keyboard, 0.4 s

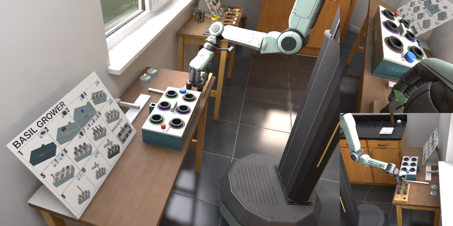R 149 669 1132, 0 100 0, -75 0 -66, 24, tips 20 34 149, 31 78 150, 8 78 150, -13 49 77. Base. Camera 730, 0 60 80, 100 1 0

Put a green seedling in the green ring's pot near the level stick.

> a16 r62 s24 e5 x15 index 0 -2 0 middle 0 -2 0 ring 0 1 -4
